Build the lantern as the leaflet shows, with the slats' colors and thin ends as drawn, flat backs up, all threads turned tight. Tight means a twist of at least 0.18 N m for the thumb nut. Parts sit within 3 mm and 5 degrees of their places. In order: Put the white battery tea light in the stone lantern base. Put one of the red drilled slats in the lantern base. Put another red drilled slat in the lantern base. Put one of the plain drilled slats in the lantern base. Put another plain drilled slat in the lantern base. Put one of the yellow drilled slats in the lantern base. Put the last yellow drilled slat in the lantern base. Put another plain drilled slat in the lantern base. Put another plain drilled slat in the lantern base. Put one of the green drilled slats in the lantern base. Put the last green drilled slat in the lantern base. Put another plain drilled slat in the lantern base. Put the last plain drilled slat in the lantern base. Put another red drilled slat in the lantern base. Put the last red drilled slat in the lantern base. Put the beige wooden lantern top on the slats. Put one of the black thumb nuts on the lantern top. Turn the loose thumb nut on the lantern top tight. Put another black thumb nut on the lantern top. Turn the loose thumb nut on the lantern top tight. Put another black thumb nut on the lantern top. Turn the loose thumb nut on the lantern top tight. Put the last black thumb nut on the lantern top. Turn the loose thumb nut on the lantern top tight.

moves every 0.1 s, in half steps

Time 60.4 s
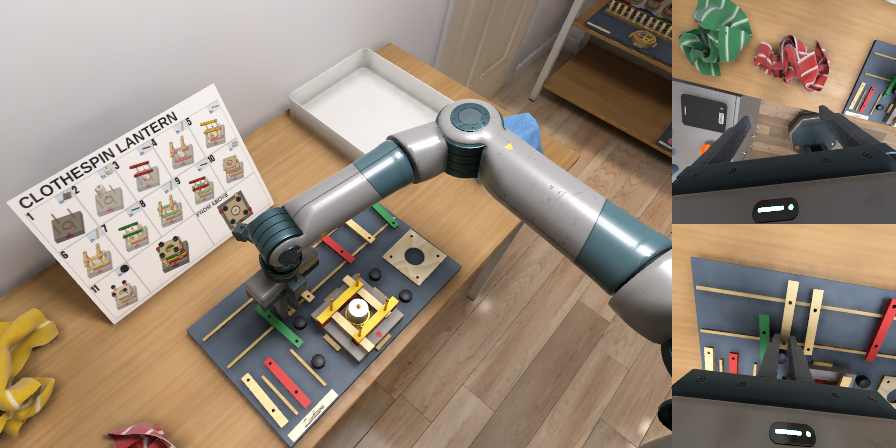C556 R483718346500600500570500572016e558636384 L433652239500600500537500593128e474597165

R523406497
R550372495e532434523 Le498502507
R593368494e562428537
R633394492
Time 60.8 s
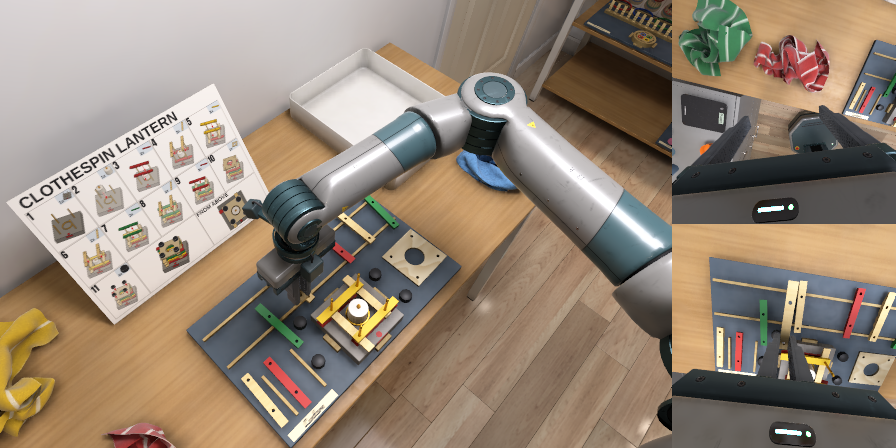C556 R492698345499600500570501572016e564627388 L433652239500600500537500593128e474597165

R660436490
R669470491
R660490490
R643500489
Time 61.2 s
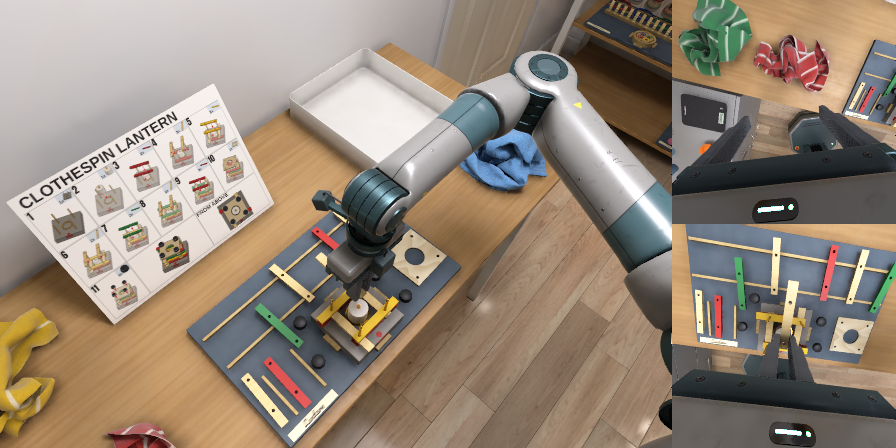C556 R519693344498600500570501572016e583623397 L433652239500600500537500593128e474597165

R603504490
R562508493
R527510496
R510510497
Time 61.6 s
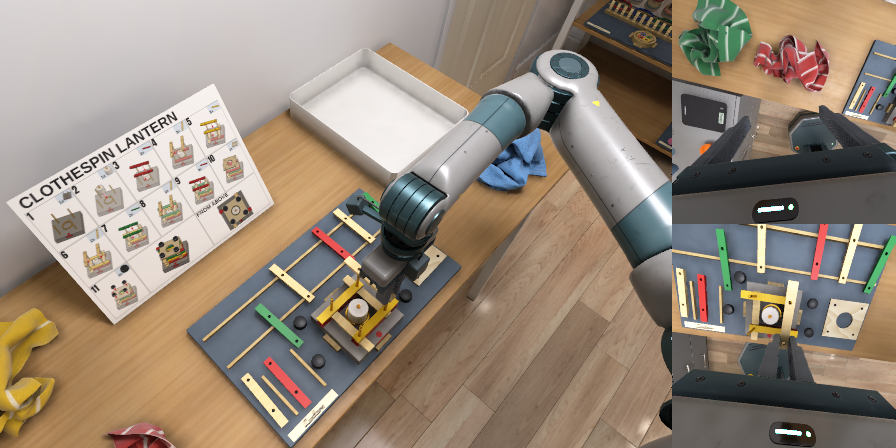C556 R529694343500600500570500572016e593624400 L433652239500600500537500593128e474597165

R504506499
R502504499
hold
hold
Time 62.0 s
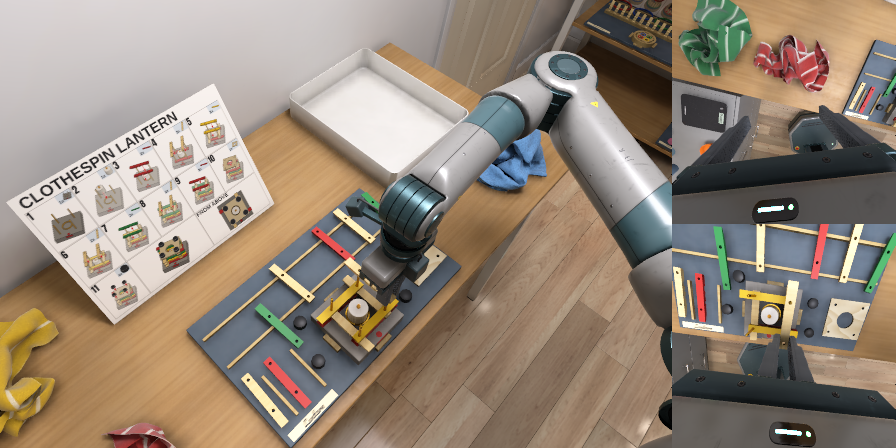C556 R529695343500600500570500572016e593625400 L433652239500600500537500593128e474597165

R502498499
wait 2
R502500499
R502502499
R502508499
R502514499e497500500
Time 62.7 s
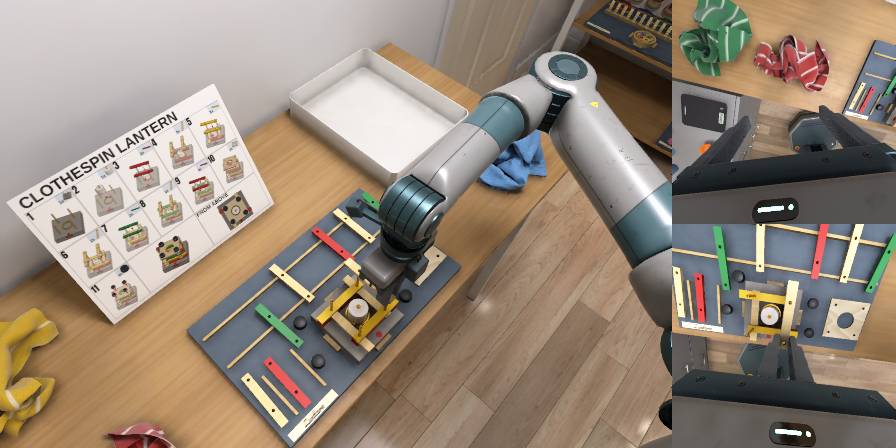C556 R529695343500600500570500572016e593625400 L433652239500600500537500593128e474597165

R502526499
R502536499
R502544499
R503546497
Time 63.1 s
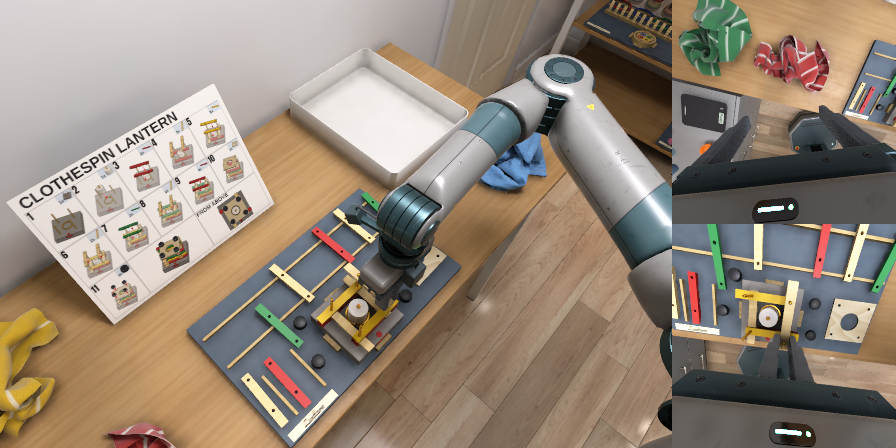C556 R529700343500600500570500572016e592627400 L433652239500600500537500593128e474597165

R502544499
R500536497
R502524499
R502512499
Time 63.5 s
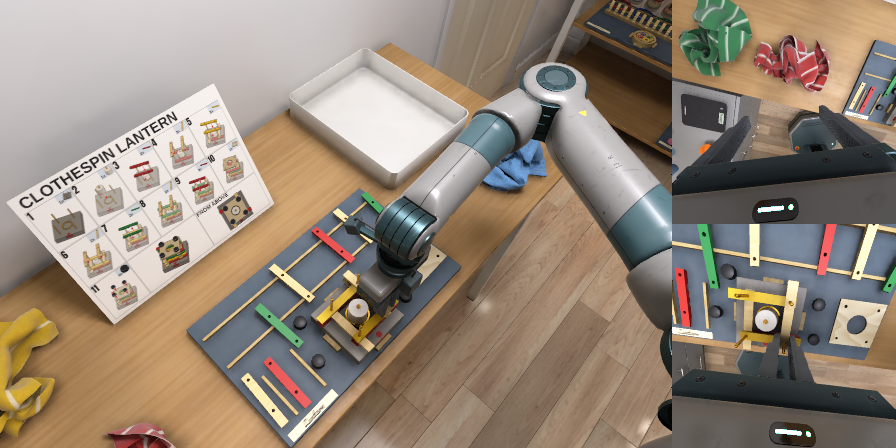C556 R529708343500600500570500572016e592631400 L433652239500600500537500593128e474597165

hold
hold
hold
R502500499500500500510
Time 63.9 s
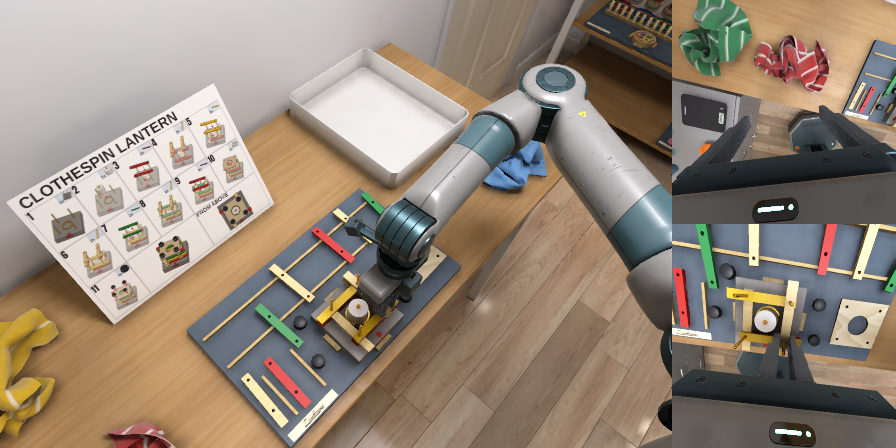C556 R529709343500600500570500572016e592631400 L433652239500600500537500593128e474597165

R502500499500500500508
hold
hold
R503488497
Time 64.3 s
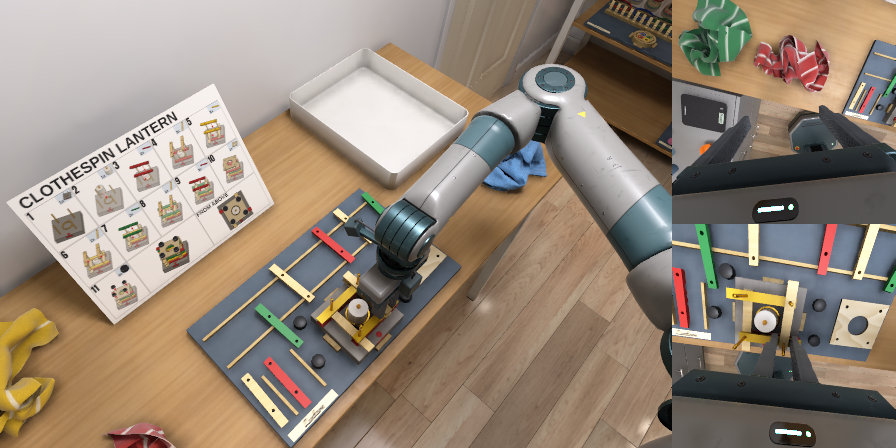C556 R529709343500600500570500572024e592631400 L433652239500600500537500593128e474597165

R503472497
R502446499
R502420499
R499418511500512500500e504458499
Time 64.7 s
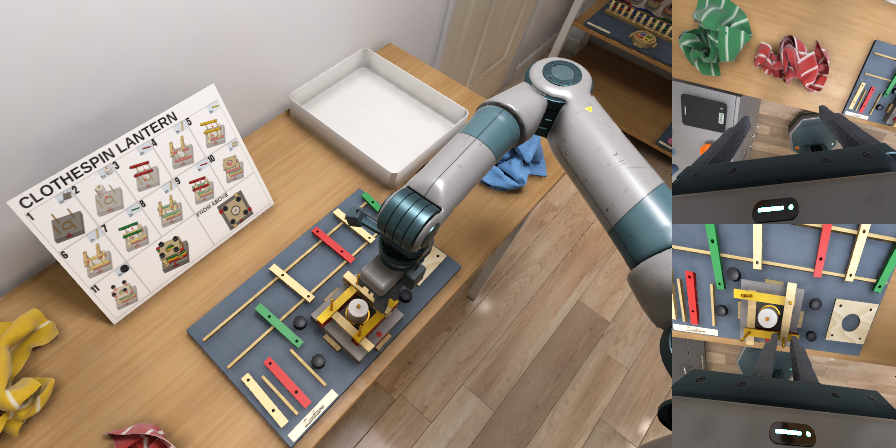C556 R529700343499600500570501572024e593628400 L433652239500600500537500593128e474597165

R493442532500530500500
R485474567500558500500
R476492603502588499500
R471498632502610499540
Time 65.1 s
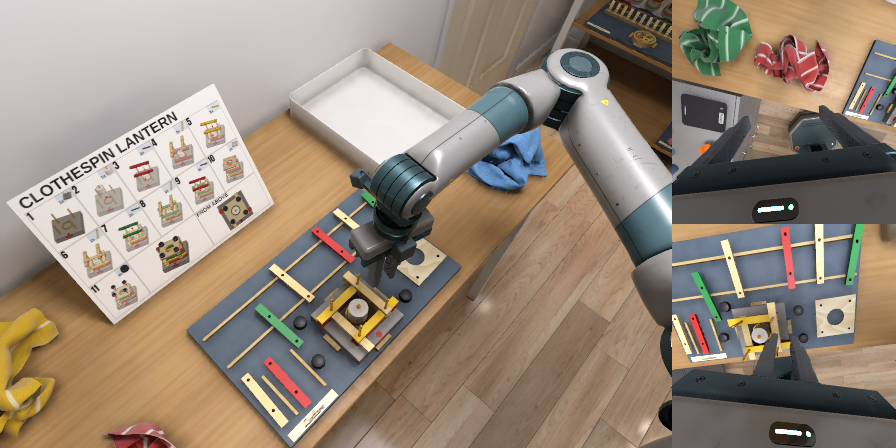C556 R526695355500600500591500542025e597624401 L433652239500600500537500593128e474597165

R467498646502624499540
R467500649500628500540e528502506
R465504650501630502540e515500503
R469524642503622500540e497506500
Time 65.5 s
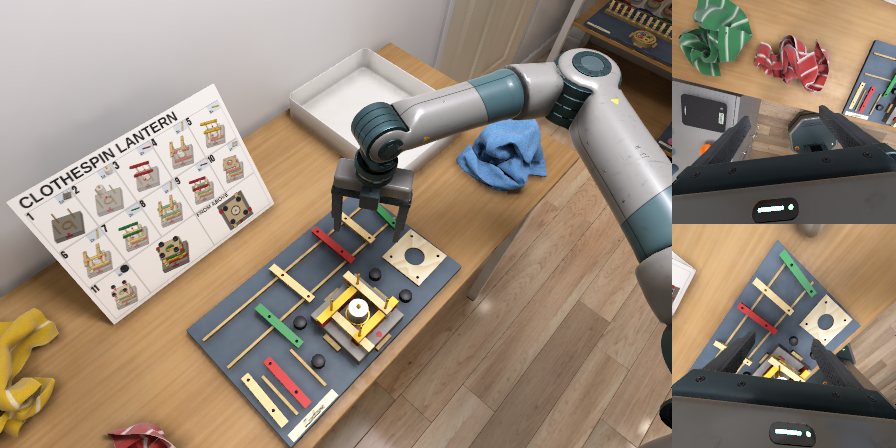C556 R521695377501600499598499479105e603625402 L433652239500600500537500593128e474597165

R472554627503606500520e489520499
R479582595503580500500e483530498
R487594557503548500500
R495584525504522502500
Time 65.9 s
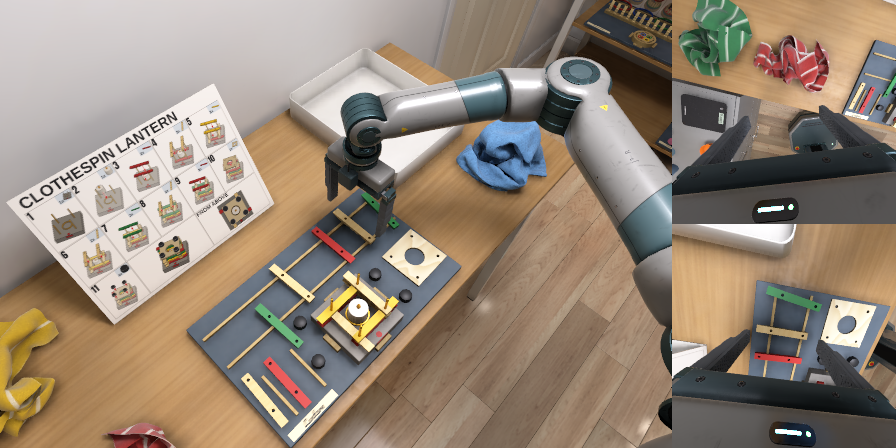C556 R517709396501600499573499431125e601629402 L433652240500600500537500593128e474597165

R499558506
R500530497
R499512496501500502500
hold
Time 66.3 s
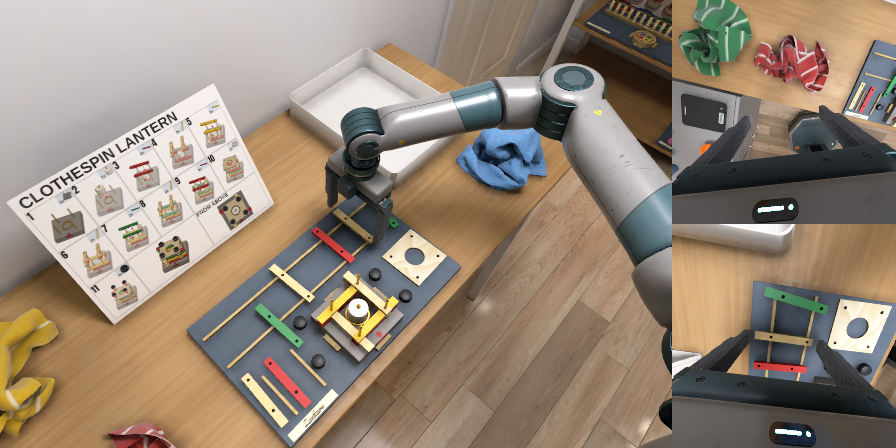C556 R517715396500600500572500430125e601632402 L433652239500600500537500593128e474597165

R500500497
hold
hold
R502506496
R502514496
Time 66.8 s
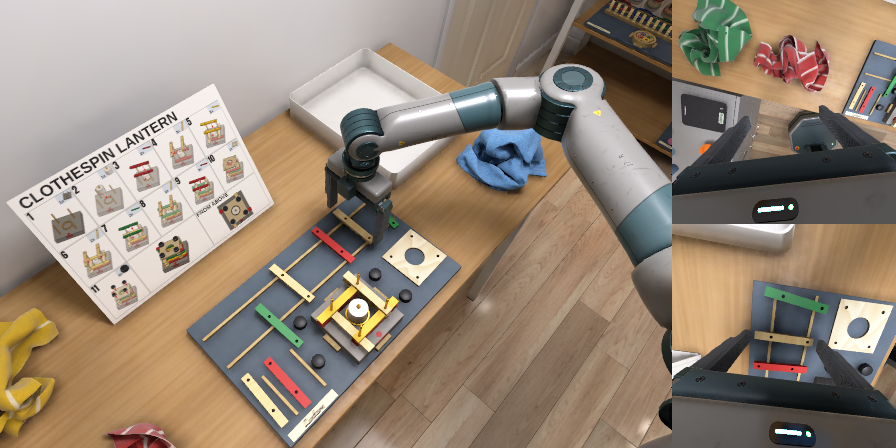C556 R517715396500600500572500430125e601632402 L433652239500600500537500593128e474597165

R502522496
R500520497
R500514497
R502508499500500500460
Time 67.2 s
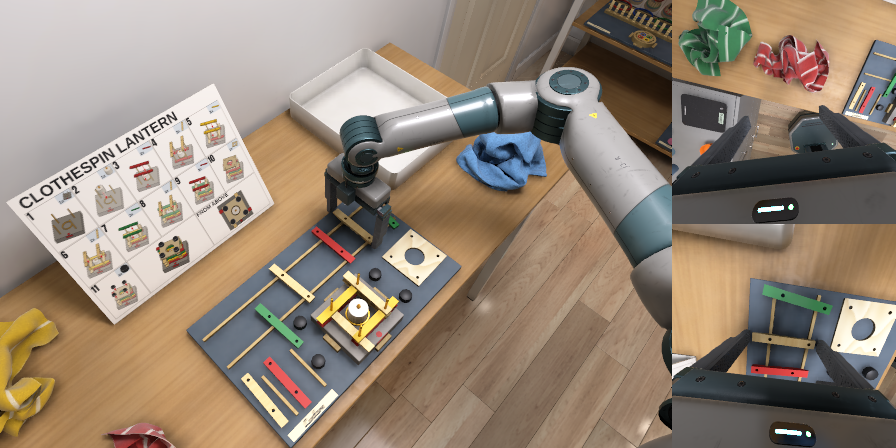C556 R517719396500600500572500430125e600634401 L433652239500600500537500593128e474597165

R502504499500500500460
R502500499500500500460
R502500499500500500490
R502498499500500500490
R502486499500500500490
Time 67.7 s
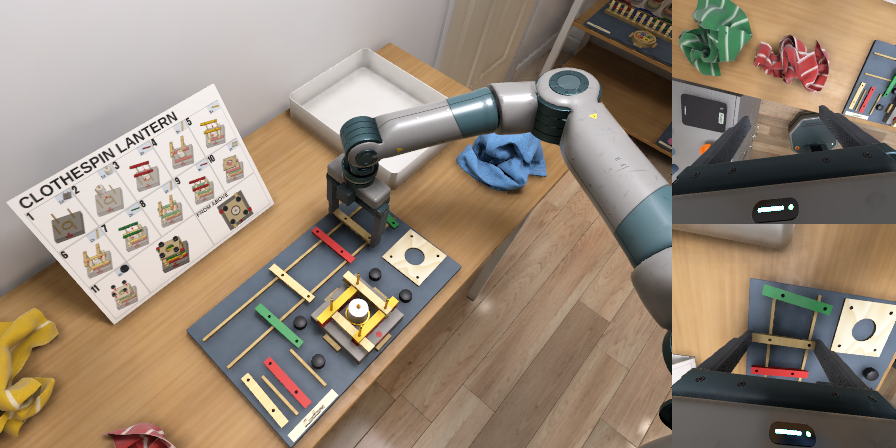C556 R517719396500600500572500430114e600634401 L433652239500600500537500593128e474597165

R502468496500498500500
R500424484500482500500
R500384469500460500500
R497366446500426500500e493448498
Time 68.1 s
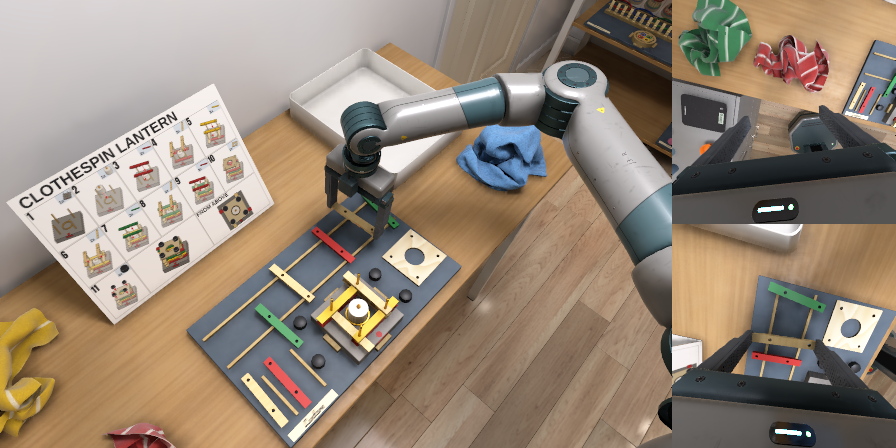C556 R516707393500600500580500441114e601631402 L433652240500600500537500593128e474597165

R497376427500400500500
R497416414500380500500
R496456410500372500500
R496486407499370498500
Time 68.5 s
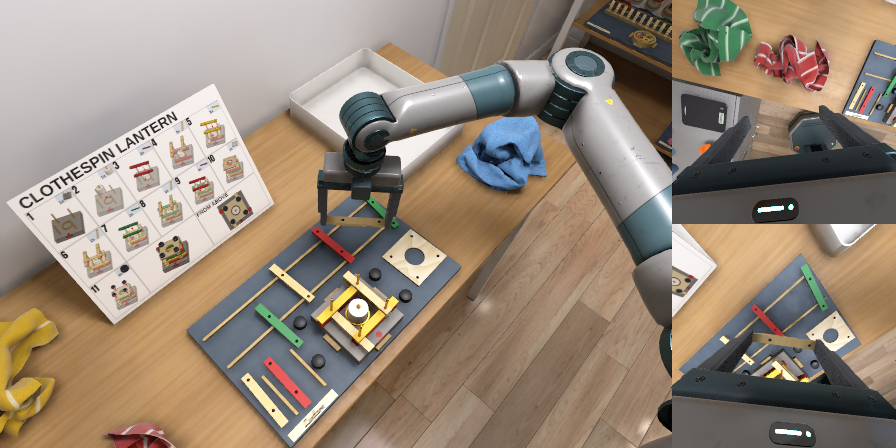C556 R516693380499600500600501505114e599624401 L433652239500600500537500593128e474597165

R495496409499370498500e460498492
R495498409500370500500e458494490
R496498407500370500500
R498498409500370500500
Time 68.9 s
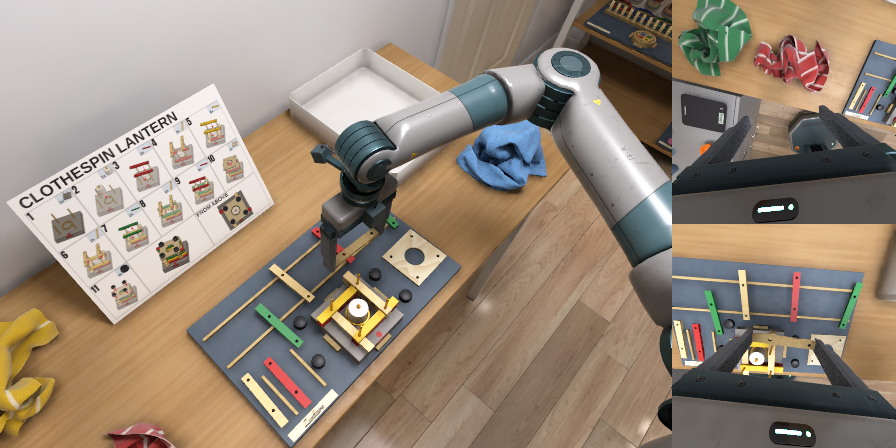C556 R515693365500600501568500573114e593624400 L433652239500600500537500593128e474597165

R496496407500368500500
R496498410498368501500
R498498409497370500500e448502483
R498500409499370498500e442496480
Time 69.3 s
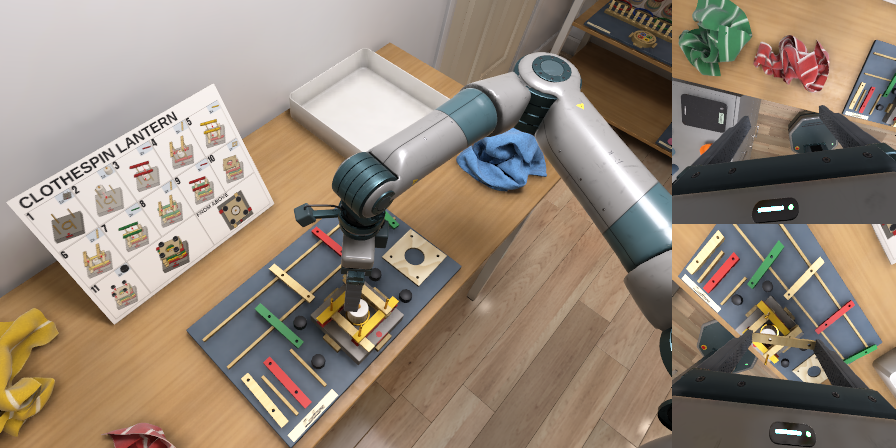C556 R514693351500600500507500600114e585624398 L433652239500600500537500593128e474597165

R496498410500372500500
R497498417500382500500
R497498430500400500500
R499502452499432498500
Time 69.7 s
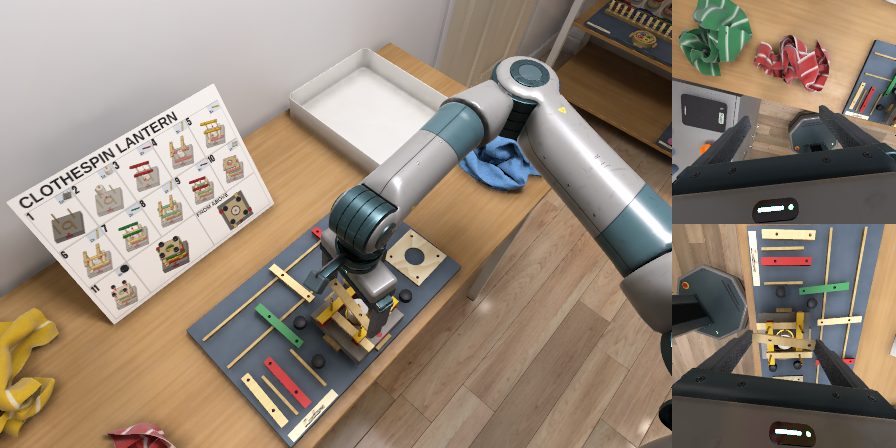C556 R513693336500600500436500577114e576624394 L433652239500600500537500593128e474597165

R501506473497462500500
R501508489
R503508497
hold
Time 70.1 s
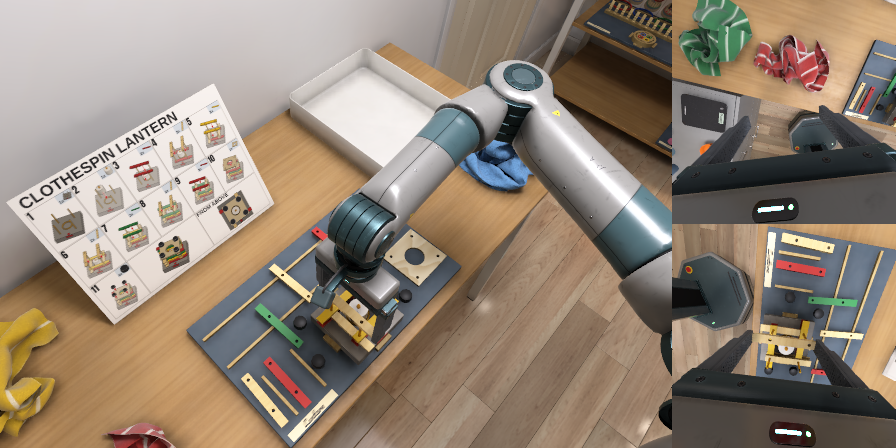C556 R513695334500600499428501570114e574625393 L433652239500600500537500593128e474597165

R503502500
R502500499
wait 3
R502500499
R502502499
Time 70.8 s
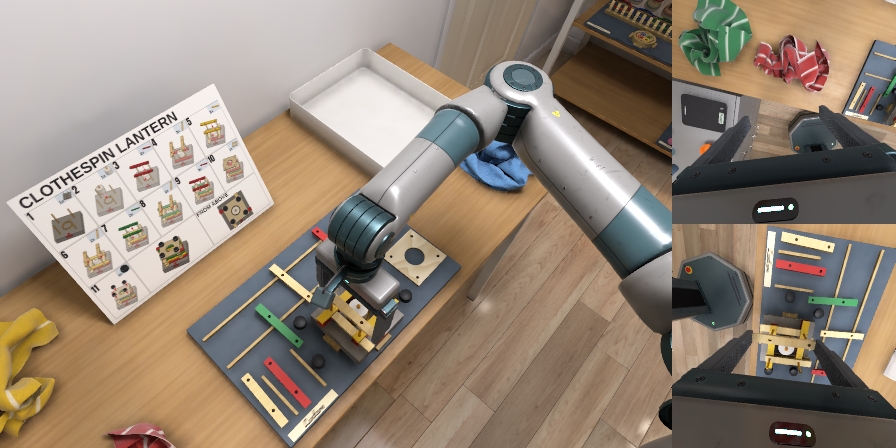C556 R513695334500600499428501570114e574625393 L433652239500600500537500593128e474597165

R503508500
R503514500
R503526500
R502536499
